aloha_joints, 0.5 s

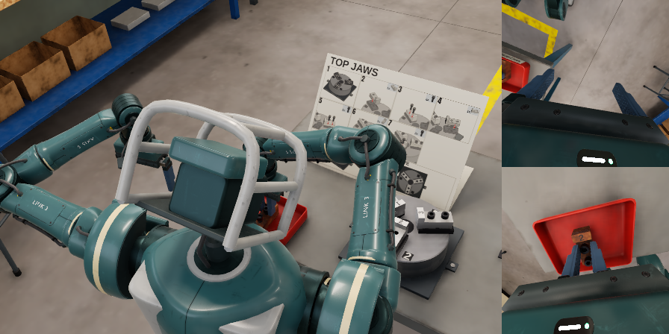R joints 109 -7 -115 82 -66 66 92, 410 99 47, 1 1 -100, -21 -98 -1, 20. L joints 118 86 -100 126 -78 103 -138, 318 358 154, -1 0 -100, 0 100 0, 110. Torso joints 300. Base. Camera -411 -312 1054, 64 34 -68, 39 -92 -9
[2.059, 1.502, -1.754, 2.205, -1.356, 1.798, -2.416, 1.00, 1.900, -0.119, -2.014, 1.439, -1.155, 1.157, 1.607, 0.18, 0.300, 0.000, 0.000, 0.000]

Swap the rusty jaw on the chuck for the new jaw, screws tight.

[2.059, 1.502, -1.753, 2.207, -1.356, 1.798, -2.416, 1.00, 1.937, -0.103, -1.983, 1.446, -1.130, 1.194, 1.600, 0.00, 0.300, 0.000, 0.000, 0.000]
